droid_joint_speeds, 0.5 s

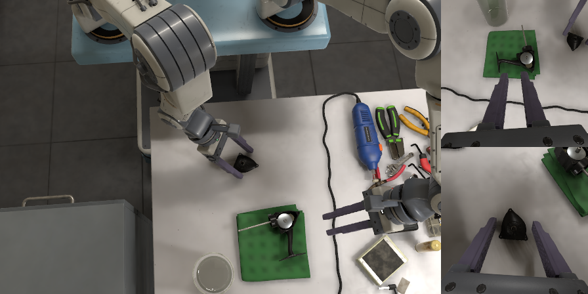R joints -31 55 141 155 52 -10, 556 78 22, 28 56 -78, 90 -45 0, 58. L joints 24 48 93 42 60 43, 731 236 138, 6 -61 -79, -99 -11 0, 20. Torso joints 680. Camera 818 4 980, -30 2 -95, 8 100 0

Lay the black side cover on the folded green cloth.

[0.00, 0.06, -0.03, 0.01, 0.03, -0.02, 0.27, 0.00, 0.00, 0.00, 0.00, 0.00, 0.00, 0.75, 0.000]
